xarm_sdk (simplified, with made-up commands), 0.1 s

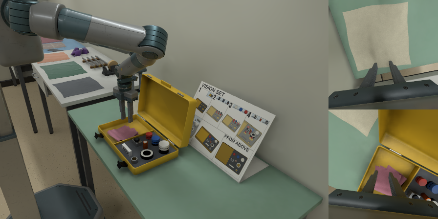R 436 -207 72, -1 1 -100, 28 -96 -1, 41. L 685 118 58, 0 0 -100, -99 10 0, 43. Base. Camera -88 -1262 743, 52 72 -47, 81 -58 1
right.set_servo_cartesian([436.0, -207.3, 71.7, -179.6, 0.2, 16.5])
right.set_gripper_position(270)
left.set_servo_cartesian([684.8, 118.0, 58.5, 180.0, 0.2, -95.7])
left.set_gripper_position(285)
base.move(0.0, 0.0, 0.0)

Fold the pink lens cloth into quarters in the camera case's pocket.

right.set_servo_cartesian([438.2, -208.0, 74.1, -179.8, 0.3, 24.4])
left.set_servo_cartesian([684.7, 117.9, 58.3, 180.0, 0.1, -95.7])
base.move(0.0, 0.2, 0.0)
